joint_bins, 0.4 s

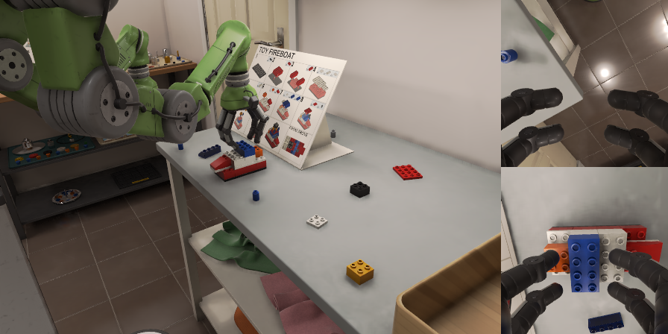R joints -27 -2 55 60 122 146 -23, 485 4 87, 2 1 -100, -99 16 -2, 46, tips 19 -31 146, 18 31 146, -18 31 146, -18 -31 146. L joints 29 -30 66 78 117 152 47, 379 360 76, 0 0 -100, -76 65 0, 37, tips 18 26 130, 18 -26 131, -18 -26 130, -18 26 131. Torso joints 709. Base. Camera -69 -765 469, 54 72 -44, 78 -62 -7

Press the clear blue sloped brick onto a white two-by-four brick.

100 161 113 108 128 127 137 153 128 117 128 128 138 128 128 138 128 128 118 128 128 128 128 128 128 128 128 74 128 128 128 128 128 128 128 128 128 128 128 128 128 128 128 128
